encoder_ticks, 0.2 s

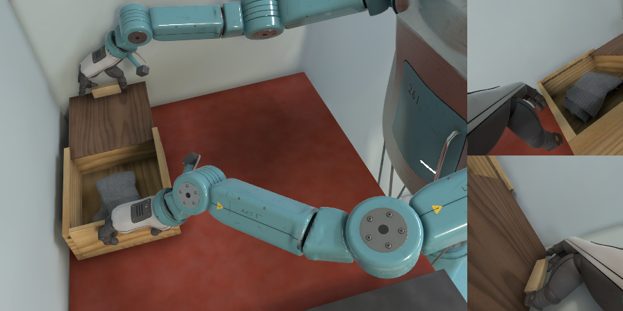R joints 77 27 -35 41 21 -59 1, 739 -444 923, 6 -36 -93, 99 -6 9, 70, tips 15 2 124, 21 104 125, 4 69 125. L joints 80 6 -76 53 37 -44 61, 718 -10 882, 19 -27 -94, -98 5 -21, 60, tips 15 -9 124, 21 -85 126, 4 -84 125. Torso joints 258. Base. Camera 602 519 1575, -12 -69 -72, -96 26 -9
2927,2352,1651,2516,2287,1375,2062,70,15,2,124,21,104,125,4,69,125,2964,2113,1178,2655,2467,1546,2739,60,15,-9,124,21,-85,126,4,-84,125,258,0,0,2048

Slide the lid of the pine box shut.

2926,2352,1651,2516,2288,1376,2061,67,15,3,124,22,104,125,5,65,125,2964,2113,1178,2654,2468,1546,2738,60,15,-9,124,21,-85,125,4,-85,125,258,0,0,2048
